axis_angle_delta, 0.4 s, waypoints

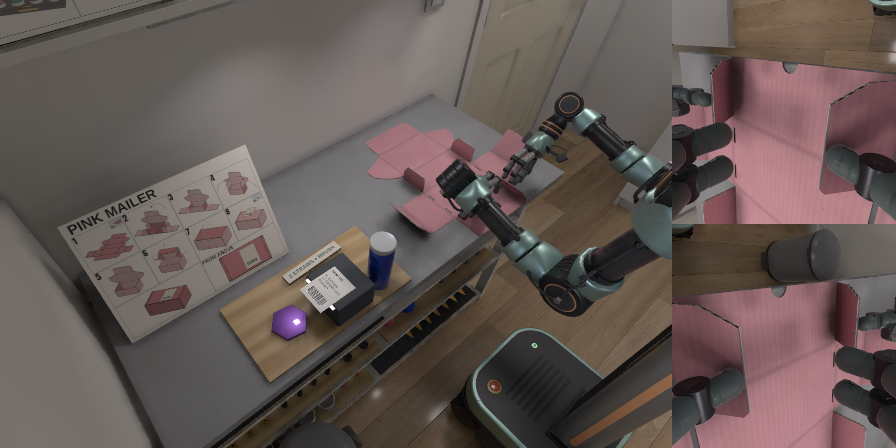R 443 -60 75, 1 68 -73, 1 73 68, 55, tips 0 -33 138, 12 39 140, -12 39 140. L 445 67 75, -1 -69 -73, 1 73 -69, 56, tips 0 34 138, 12 -39 140, -12 -39 140. Base. Camera 74 888 913, 50 -42 -76, -63 -77 0

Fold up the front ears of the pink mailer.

right position: 0.0 0.9 -2.3; rotation: 1.00 0.01 0.02 7.6; gripper: 6.5; thumb: 0.0 -1.0 0.1; index: 0.0 0.0 0.0; middle: 0.0 0.0 0.0
left position: 0.0 -0.9 -2.2; rotation: -1.00 0.01 0.03 7.3; gripper: 6.7; thumb: 0.0 0.9 0.2; index: 0.0 0.0 0.0; middle: 0.0 0.0 0.0
base: 0.0 -0.1 0.0
